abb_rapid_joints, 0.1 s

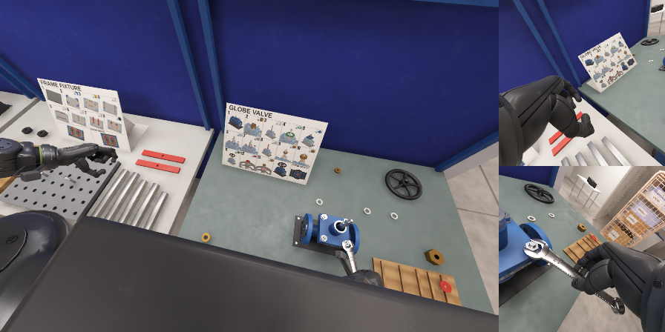R joints -51 8 -3 131 -38 -72 97, 189 -307 139, 14 -1 -99, 23 -97 4, 13, tips 12 26 105, 21 51 106, 5 51 106, -8 36 47, -18 35 42. L joints 73 112 -106 100 155 -45 -70, 300 482 320, 0 -40 -92, -93 33 -14, 15, tips 14 -20 90, 14 -59 92, 6 -36 62, -8 -34 55, -18 -33 50. Torso joints 941. Base. Head 13 59. Camera 116 16 796, 50 11 -86, 22 -98 0
T_ROB_R: MoveAbsJ [-51.2,7.8,-3.1,131.4,-38.2,-72.5,96.5], vmax, fine, tool0;
T_ROB_R: g_MoveTo 12.8;
T_ROB_R: Set_thumb [12.0,25.7,104.5];
T_ROB_R: Set_index [21.2,51.3,105.6];
T_ROB_R: Set_middle [5.0,50.9,105.5];
T_ROB_R: Set_ring [-8.4,36.2,46.9];
T_ROB_R: Set_little [-18.3,35.3,42.3];
T_ROB_L: MoveAbsJ [73.3,112.2,-106.4,99.5,154.7,-45.2,-69.6], vmax, fine, tool0;
T_ROB_L: g_MoveTo 14.9;
T_ROB_L: Set_thumb [13.9,-20.0,90.3];
T_ROB_L: Set_index [14.2,-58.6,91.7];
T_ROB_L: Set_middle [5.5,-36.4,62.1];
T_ROB_L: Set_ring [-8.0,-34.0,55.2];
T_ROB_L: Set_little [-18.0,-32.9,49.7];
Set_torso [941.2];
Set_base [0.0,0.0,0.0];
Set_head [12.5,59.1];

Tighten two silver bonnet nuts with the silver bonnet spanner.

T_ROB_R: MoveAbsJ [-51.6,9.2,-2.8,131.6,-36.7,-71.4,95.6], vmax, fine, tool0;
T_ROB_R: g_MoveTo 0.2;
T_ROB_R: Set_thumb [14.0,39.7,100.5];
T_ROB_R: Set_index [18.2,41.3,102.6];
T_ROB_R: Set_middle [4.3,42.5,101.9];
T_ROB_R: Set_ring [-8.5,36.4,46.8];
T_ROB_R: Set_little [-17.7,34.5,43.0];
T_ROB_L: MoveAbsJ [73.3,112.1,-106.4,99.4,154.7,-45.2,-69.7], vmax, fine, tool0;
T_ROB_L: g_MoveTo 15.0;
T_ROB_L: Set_thumb [13.9,-19.4,90.9];
T_ROB_L: Set_index [13.5,-59.2,91.8];
T_ROB_L: Set_middle [5.5,-36.7,62.0];
T_ROB_L: Set_ring [-8.0,-34.1,55.1];
T_ROB_L: Set_little [-17.8,-32.9,49.0];
Set_base [-0.1,-0.1,0.0];
